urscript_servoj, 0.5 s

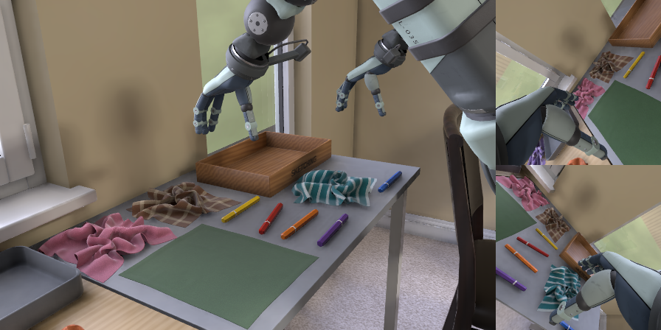R joints 152 39 47 125 58 -2 -11, 470 -194 998, 0 0 -100, 100 0 0, 81, tips 13 -10 103, 18 89 104, 3 90 105, -11 90 102. L joints 152 25 41 109 48 -10 -12, 525 158 1024, 0 0 -100, -100 0 0, 81, tips 13 10 103, 18 -89 104, 3 -89 105, -11 -90 102. Torso joints 646. Base. Camera 15 706 1223, 62 -71 -33, -76 -64 -4
servoj([2.6500, 0.6800, 0.8279, 2.1734, 1.0121, -0.0308, -0.1954]) # right
rq_move(0) # right
set_thumb([0.013, -0.010, 0.103]) # right
set_index([0.018, 0.089, 0.104]) # right
set_middle([0.003, 0.090, 0.105]) # right
set_ring([-0.011, 0.090, 0.102]) # right
servoj([2.6473, 0.4387, 0.7237, 1.9062, 0.8414, -0.1724, -0.2073]) # left
rq_move(0) # left
set_thumb([0.013, 0.010, 0.103]) # left
set_index([0.018, -0.089, 0.104]) # left
set_middle([0.003, -0.089, 0.105]) # left
set_ring([-0.011, -0.090, 0.102]) # left
set_torso([0.646])
set_base([0.000, 0.000, 0.0000])

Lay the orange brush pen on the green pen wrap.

servoj([2.6718, 0.7062, 0.8253, 2.2004, 1.0206, -0.0297, -0.1947]) # right
servoj([2.6653, 0.4330, 0.7356, 1.9280, 0.8520, -0.1729, -0.1866]) # left
set_base([0.064, 0.052, 0.0938])
